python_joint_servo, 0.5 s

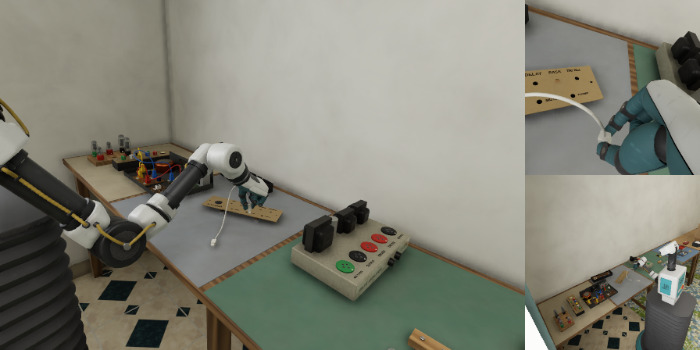R joints 30 14 94 8 -82 33, 593 -323 110, 11 23 -97, 88 -47 -1, 0, tips 16 36 125, 17 57 126, 7 45 63, -10 42 56, -22 42 51. Torso joints 322. Base. Camera -63 -807 522, 78 52 -35, 57 -82 5
arm.servo_j([0.530, 0.251, 1.635, 0.142, -1.437, 0.574])
arm.gripper.move(0.000)
arm.move_thumb(0.016, 0.036, 0.125)
arm.move_index(0.017, 0.057, 0.126)
arm.move_middle(0.007, 0.045, 0.063)
arm.move_ring(-0.010, 0.042, 0.056)
arm.move_little(-0.022, 0.042, 0.051)
torso.move(0.322)
base.move(0.000, 0.000, 0.000)

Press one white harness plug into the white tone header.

arm.servo_j([0.529, 0.243, 1.643, 0.132, -1.443, 0.572])
arm.move_thumb(0.020, 0.052, 0.119)
arm.move_index(0.018, 0.042, 0.120)
arm.move_ring(-0.010, 0.043, 0.056)
base.move(-0.004, 0.009, 0.029)
